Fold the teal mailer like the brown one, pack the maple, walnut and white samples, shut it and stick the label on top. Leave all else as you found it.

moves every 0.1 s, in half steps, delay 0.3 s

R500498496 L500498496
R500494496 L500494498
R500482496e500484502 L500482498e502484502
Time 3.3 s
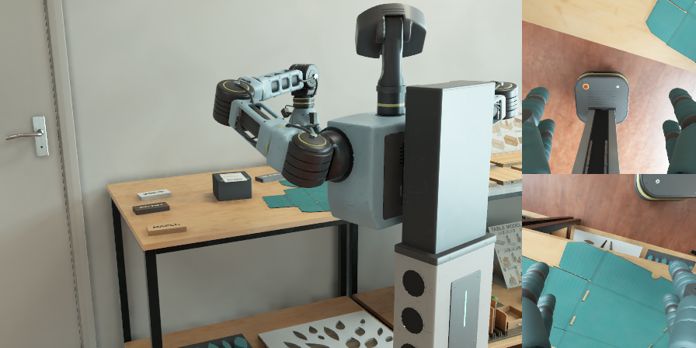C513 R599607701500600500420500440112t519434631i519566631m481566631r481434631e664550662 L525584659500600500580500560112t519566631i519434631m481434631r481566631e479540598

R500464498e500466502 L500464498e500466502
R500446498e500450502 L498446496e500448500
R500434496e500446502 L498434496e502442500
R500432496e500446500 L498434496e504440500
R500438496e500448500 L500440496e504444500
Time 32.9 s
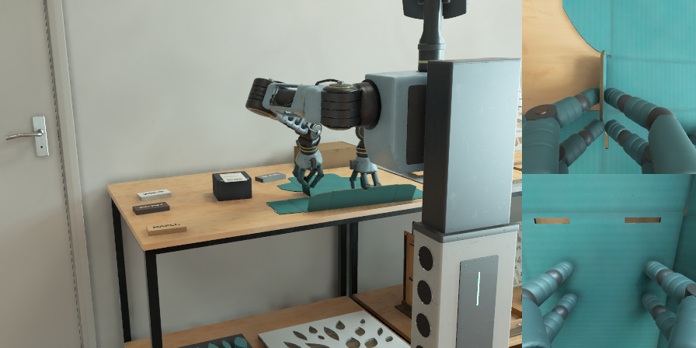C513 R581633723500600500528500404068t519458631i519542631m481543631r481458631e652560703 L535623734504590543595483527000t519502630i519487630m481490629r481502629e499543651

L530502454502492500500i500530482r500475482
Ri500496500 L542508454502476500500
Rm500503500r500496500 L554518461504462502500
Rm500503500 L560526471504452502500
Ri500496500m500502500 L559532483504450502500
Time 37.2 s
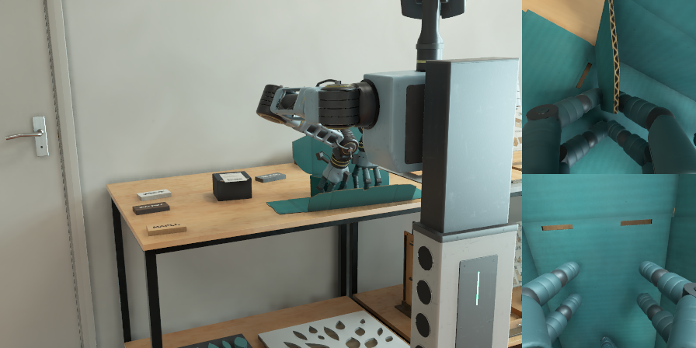C513 R585627724494600495514496401048t519468631i519532631m481533631r481467631e659558703 L551631721483589543574482565000t519501629i519488630m481494627r481503629e507547656

R584478544462590536500t500509498i500487497m500487497r500513497
R579496554462590536500t500503500i500496500m500496500r500504500
R575508562462590536500t500507498i500491497m500491497r500509497
R571516566462588536500t500513495i500483493m500482493r500518493e560512461
R569518566462588536500t500499500i500502501m500501501r500498501
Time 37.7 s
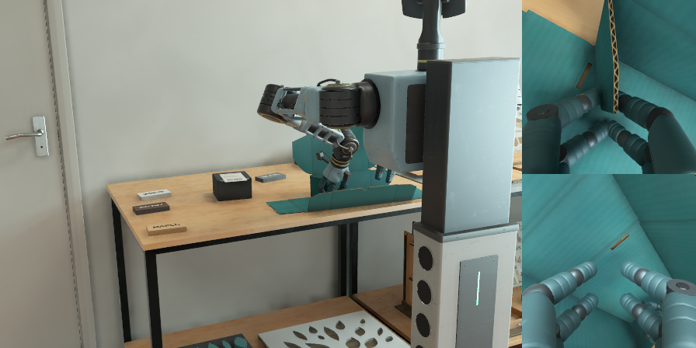C513 R601620732460590483456465417018t519482630i519517630m481517630r481483630e683559696 L551631721483589543574482565000t519501629i519488630m481493627r481503629e507547656

R571520562464584532500t500494502m500507503r500493503
R571520562468574528500
R556516571479550521500
R536512582489526511500
R509506593
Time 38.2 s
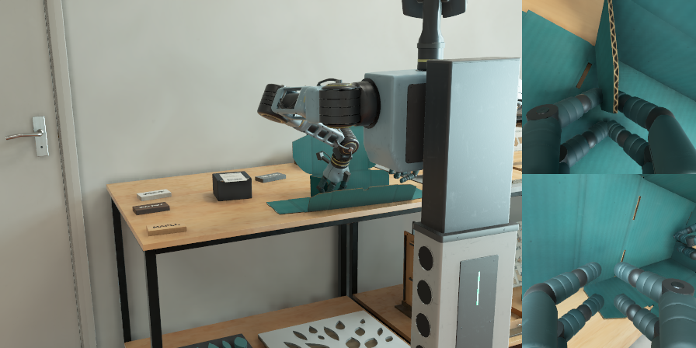C513 R614622744433574494432436464014t519484630i519515630m481515630r481485630e693562689 L551631721483589543574483565000t519501629i519488630m481493627r481503629e507547656

R487504591
R458500576
R437500551
R429500516e447498523
R437500481
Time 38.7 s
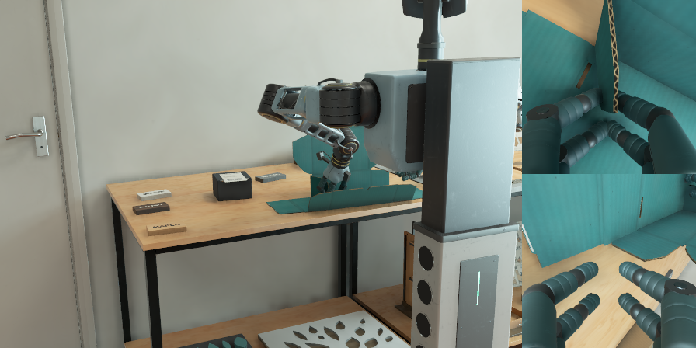C513 R618624764427568500433428481019t519482631i519517631m481518631r481482631e681566694 L552631721483589543574483565000t519501629i519488630m481493627r481503629e507547656

R463502438
R487502403502500496500
R488498385505500486500
R474496382507498476500
R451500401508498470500e524464497
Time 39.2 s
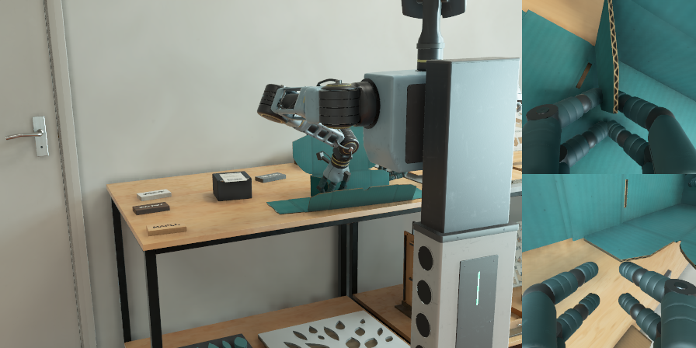C513 R607624759428570501431430480019t519482631i519518631m481518631r481482631e683566694 L552631721483589543574483565000t519501629i519488630m481493627r481503629e507547656

R436504425507498472500e489474515
R423506448i500501501e465488526
R420504464i500502501
R427502484500500496500
R440500501i500501500m500503501
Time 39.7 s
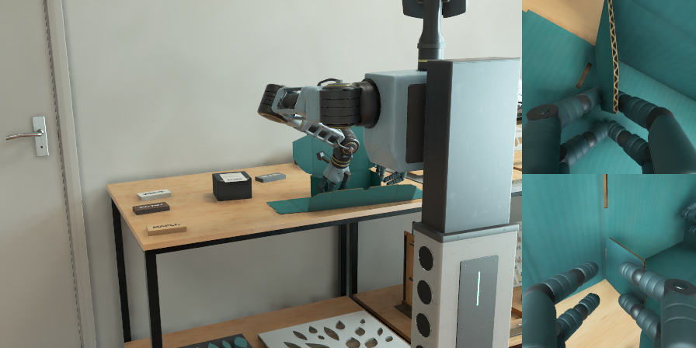C513 R599624740441581505421444477018t519482631i519517631m481518631r481482631e690560692 L552631721483589543574483565000t519501629i519488630m481493627r481503629e507547656

R462500508i500500499m500504501
R487500509m500504501
R532502504i500499500m500504501
R574502502500500502500
R610504500497500510500
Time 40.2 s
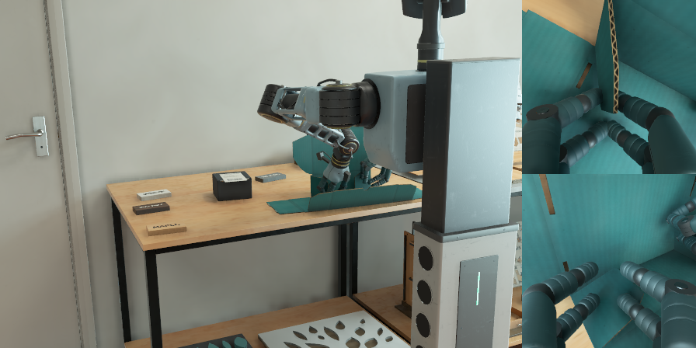C513 R586625738444582505419446477020t519482631i519518631m481517631r481482631e681561697 L552631721483589543574482565000t519501629i519488630m481493627r481503629e507547656

R624504495493498518500
R624502468487494515500m500499500
R615498438483490509500
R609494414480486503500m500498500
R605492405480484499500
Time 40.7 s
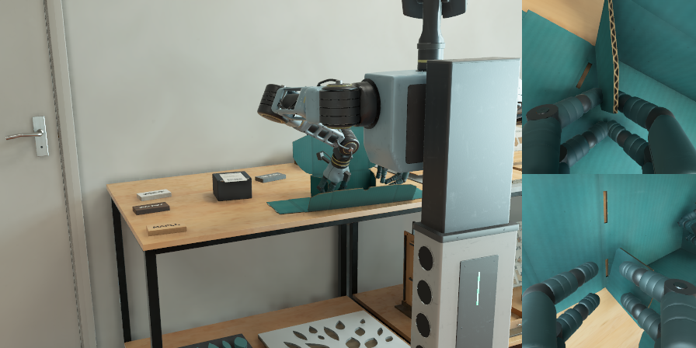C513 R604625737439579504423441477019t519482631i519518631m481520631r481482631e692560690 L552631721483589543574483565000t519501629i519488630m481493627r481503629e507547656

R600492397480484499500
R592494389482484499500
R577500372486490499500
R551504365
R491506397
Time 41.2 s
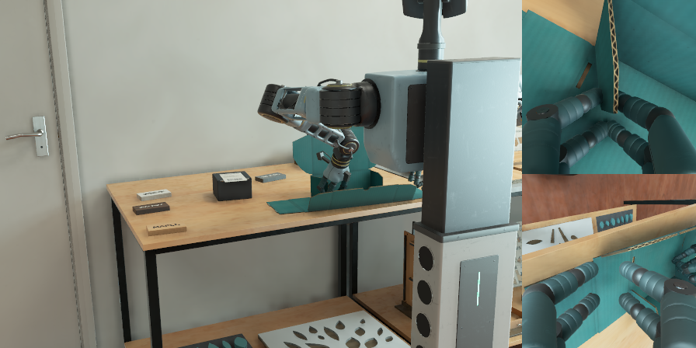C513 R626623718437577488426436478019t519482631i519518631m481518631r481482631e709554675 L552631721483589543574483565000t519501629i519488630m481493627r481503629e507547656

R432506452500498500500
R408510533518498505500
R413512596538498510500e463544562
R414508612551500513500e461538558
R411502595558502509500e459536552
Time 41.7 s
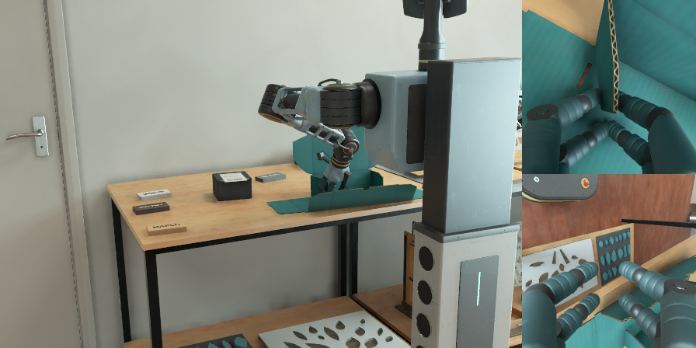C513 R628624698438577484426436478019t519482631i519518631m481518631r481482631e716546664 L552631721483589543574482565000t519501629i519488630m481493627r481503629e507548656

R409502561548504501500e459534548
R410504533534506492500m500502500
R410506503521508487500m500503500
R413508483511508485500
R427510474505506488500i500510504m500504501
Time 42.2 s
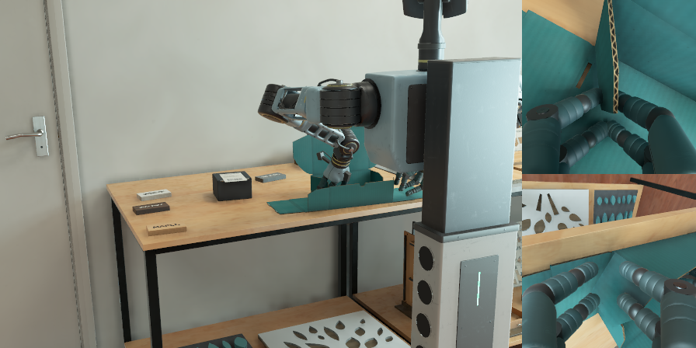C513 R609625717435575510429444457019t519482631i519518631m481516631r481482631e708555676 L552631721483589543574483565000t519501629i519488630m481493627r481503629e507547656

R441510475502506492500i500523509
R459510484i500534514m500505501
R474508491i500544518m500505501
R509500515490498501500i500551519
R546490534480496505500t500502500i500558519m500505502
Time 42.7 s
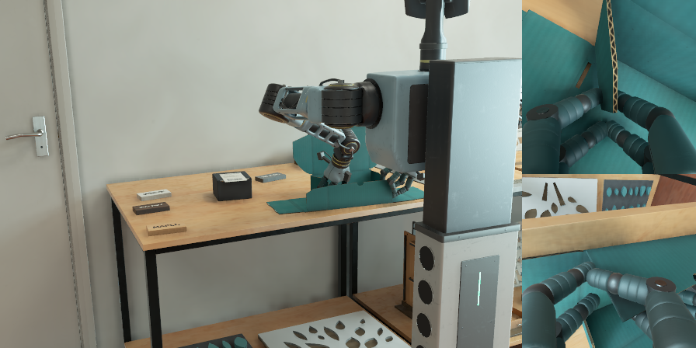C513 R598626714443580518422454457000t519480631i519489615m481516630r481482631e699561684 L552631721482589543574484565000t519501629i519488630m481493627r481502628e507548656

R588480549462496508500i500562515
R609470558451496511500i500558507m500499500
R616468574451498513500i500544500m500497499
R615470594457498516500i500502500
R612484610467498516500i500473500
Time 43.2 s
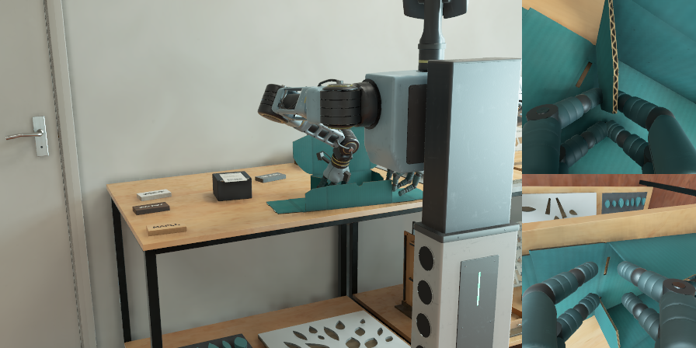C513 R609624719441581501424445465039t519482631i519538634m481521632r481482631e704557681 L552632721483589543574483565000t519501629i519488630m481493627r481502628e507548656

R606504610473498513500i500467499
R582538580483500509500i500476498
R552560545i500487498e465528524
R525554517
R510532505500500500500
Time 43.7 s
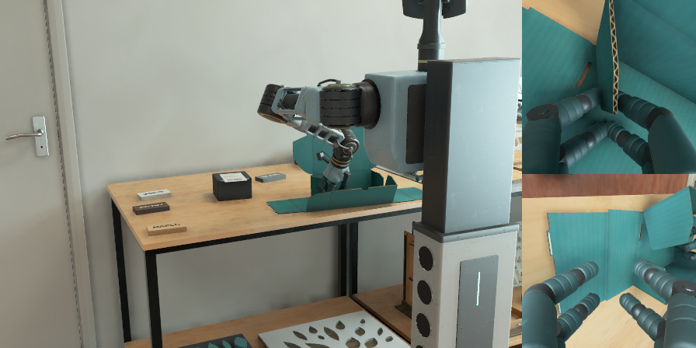C513 R631622738434573482430432478028t519482631i519527633m481519631r481482631e702558683 L552632721483589543574483565000t519501629i519488630m481493627r481502628e507548656

hold
hold
hold
hold
hold
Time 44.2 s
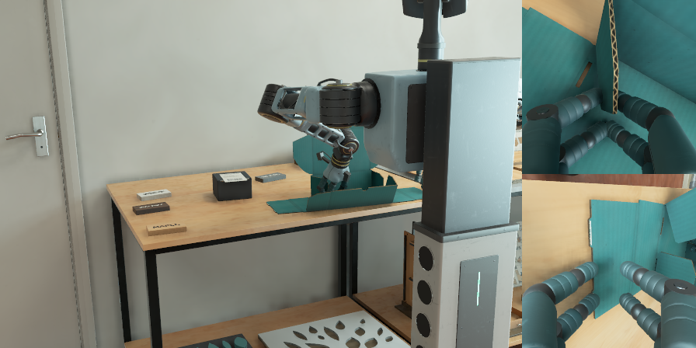C513 R635630741433572481431430480020t519482631i519518631m481519631r481482631e697562686 L552632721483589543574483565000t519501629i519488630m481493627r481502628e507547656

hold
R500504504
hold
R500504504
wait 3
R499506488
R497510476
R495512476
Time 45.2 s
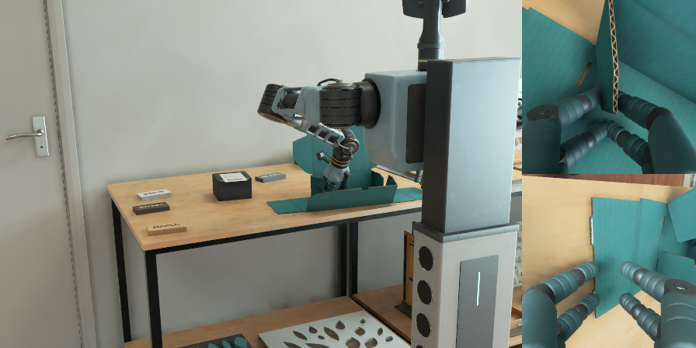C513 R635630742433572481431430480020t519482631i519518631m481519631r481482631e697562686 L552632721483589543574483565000t519501629i519488630m481493627r481502628e507547656

R493508486
hold
hold
R496504500
hold
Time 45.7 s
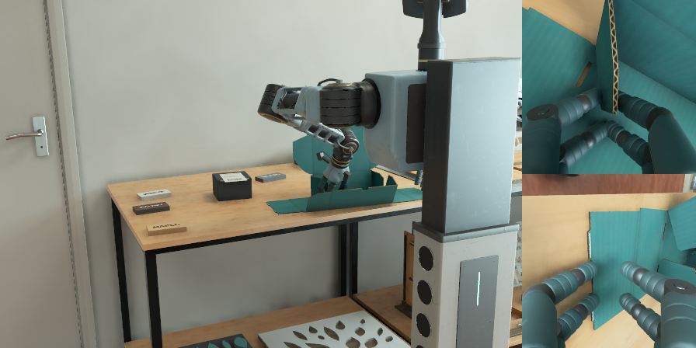C513 R635631738433572481431431480020t519482631i519518631m481519631r481482631e699562684 L552632721483589543574483565000t519501629i519488630m481493627r481502628e507547656

hold
hold
R494504498
Rt500499500
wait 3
R494506498r500500501
hold
hold
R490498499
R488492499
R486484499
R488482499t500501500r500503500
R488476499
